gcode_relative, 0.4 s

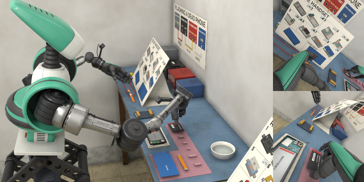R 578 39 42, 0 1 -100, 13 99 1, 52, tips 17 1 124, 15 93 125, 6 43 74, -10 40 66, -21 39 59. L 392 400 142, 38 -82 -42, -80 -52 30, 96, tips 15 12 123, 21 -106 124, 4 -106 125, -13 -107 122, -28 -104 102. Base. Camera 172 -1289 842, 16 90 -42, 98 -19 -4

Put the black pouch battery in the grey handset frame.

T1 G91 G1 X4.3 Y7.3 Z0.1 A-0.4 B0.3 C6.3 S59.0
T1 M100 (thumb) -2.2 -3.2 -0.5
T1 M100 (index) 0.0 3.0 0.0
